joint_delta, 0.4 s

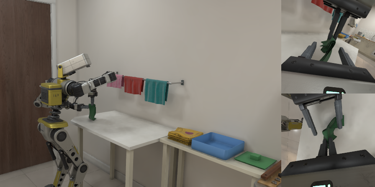R joints 109 11 -104 109 106 -75 -34, 333 21 167, 0 0 -100, 80 60 0, 7. L joints -17 49 -33 136 -156 0 -172, 315 51 134, 61 -79 0, -79 -61 11, 74. Torso joints 398. Base. Camera -915 -1939 649, 68 72 -16, 73 -68 4

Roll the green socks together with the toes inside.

R497439515491501504554501 B500500500
